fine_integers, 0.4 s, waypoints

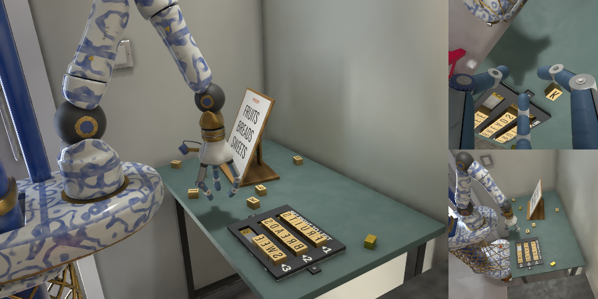R 351 -87 78, 0 -1 -100, 98 20 0, 44, tips 0 -30 147, 26 15 146, -26 16 146. Base. Camera 7 -851 523, 40 84 -36, 88 -46 -8
35092,-8680,7814,19768,24306,-130,4387,0,-2969,14699,2583,1496,14635,-2593,1558,14641,0,0,0

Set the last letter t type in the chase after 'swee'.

34213,2241,6963,21809,22611,-8,4439,0,-2966,14704,2619,1506,14645,-2577,1601,14628,12,-6,0
